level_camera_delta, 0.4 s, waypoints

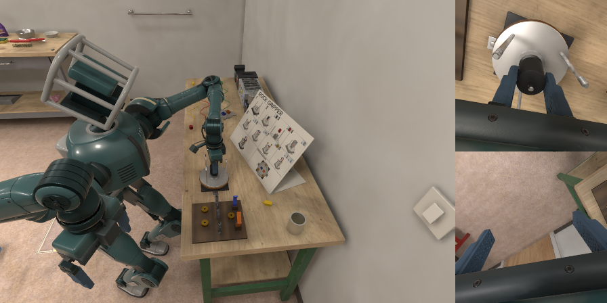R -230 488 237, 0 100 0, 29 0 96, 110. L -37 733 733, -1 100 0, -23 0 97, 35. Base. Camera 820, 2 66 75, 100 -3 0

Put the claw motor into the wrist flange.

R500500500 L499505499500500500490
